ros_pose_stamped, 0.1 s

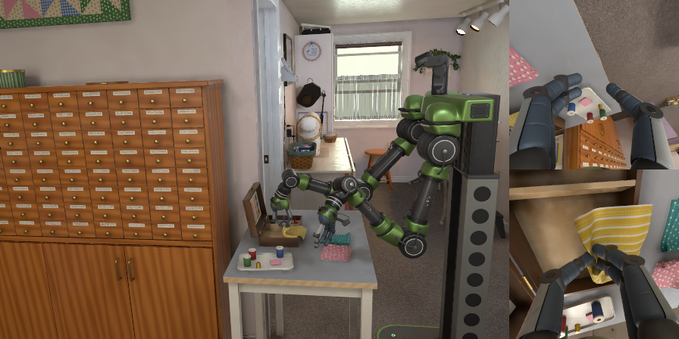R 680 -53 868, -18 0 -98, -98 0 18, 0, tips 0 -8 145, 12 6 147, -12 5 147. L 508 324 951, 26 0 -97, 49 86 13, 35, tips 0 27 145, 12 -25 146, -12 -25 147. Base. Camera 489 1822 1595, 17 -96 -23, -99 -16 -4
right_pose: {position: {x: 0.6804, y: -0.0530, z: 0.8678}, orientation: {x: 0.704, y: -0.704, z: -0.063, w: 0.061}}
right_gripper: {position: 0.0000}
right_thumb: {thumb_x: 0.0000, thumb_y: -0.0083, thumb_z: 0.1451}
right_index: {index_x: 0.0115, index_y: 0.0057, index_z: 0.1468}
right_middle: {middle_x: -0.0115, middle_y: 0.0047, middle_z: 0.1472}
left_pose: {position: {x: 0.5075, y: 0.3238, z: 0.9506}, orientation: {x: 0.259, y: 0.957, z: 0.033, w: 0.125}}
left_gripper: {position: 0.0349}
left_thumb: {thumb_x: 0.0000, thumb_y: 0.0266, thumb_z: 0.1455}
left_index: {index_x: 0.0115, index_y: -0.0255, index_z: 0.1464}
left_middle: {middle_x: -0.0115, middle_y: -0.0254, middle_z: 0.1465}
base: {forward: 0.0000, left: 0.0000, turn_left: 0.000}

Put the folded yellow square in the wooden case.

right_pose: {position: {x: 0.7148, y: -0.0538, z: 0.8508}, orientation: {x: 0.705, y: -0.705, z: -0.056, w: 0.056}}
right_thumb: {thumb_x: 0.0000, thumb_y: 0.0027, thumb_z: 0.1402}
right_index: {index_x: 0.0115, index_y: -0.0038, index_z: 0.1425}
right_middle: {middle_x: -0.0115, middle_y: -0.0050, middle_z: 0.1427}
left_pose: {position: {x: 0.5076, y: 0.3238, z: 0.9505}, orientation: {x: 0.259, y: 0.957, z: 0.033, w: 0.124}}
left_gripper: {position: 0.0352}
left_thumb: {thumb_x: 0.0000, thumb_y: 0.0270, thumb_z: 0.1456}
left_index: {index_x: 0.0115, index_y: -0.0257, index_z: 0.1467}
left_middle: {middle_x: -0.0115, middle_y: -0.0257, middle_z: 0.1467}
base: {forward: 0.0000, left: 0.0001, turn_left: 0.000}
